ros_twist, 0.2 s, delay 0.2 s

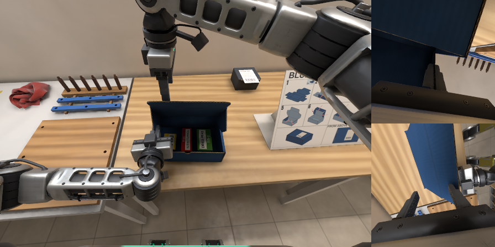R 451 51 275, 0 0 -100, -100 3 0, 70. L 420 103 121, 96 6 -29, -8 99 -6, 2. Base. Head 0 52. Camera 115 1 542, 62 0 -79, 0 -100 0

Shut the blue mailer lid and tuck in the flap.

right_twist: {linear: {x: 0.037, y: -0.001, z: -0.156}, angular: {x: 0.00, y: 0.00, z: 0.00}}
right_gripper: {position: 0.070}
left_twist: {linear: {x: 0.000, y: -0.003, z: 0.002}, angular: {x: 0.00, y: 0.00, z: 0.00}}
left_gripper: {position: 0.000}
cmd_vel: {linear: {x: 0.000, y: 0.000}, angular: {z: 0.00}}
head: {pan: 0.00, tilt: 0.00}
